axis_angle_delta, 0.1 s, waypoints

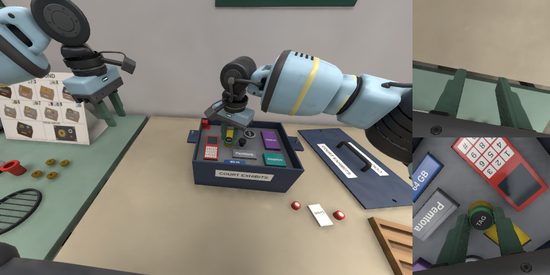R 548 -35 981, 0 0 -100, 55 84 0, 30. L 497 293 1081, 0 0 -100, -100 1 0, 38. Base. Head 6 43. Camera 201 8 1304, 73 7 -68, 10 -100 0

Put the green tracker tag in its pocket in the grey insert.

right position: 0.0 -0.1 -0.7; rotation: 0.53 -0.75 0.40 0.4; gripper: 2.2
left position: 0.0 0.0 0.1; rotation: -0.04 0.34 0.94 0.5
base: 0.0 0.0 0.0
head: -0.1 0.0
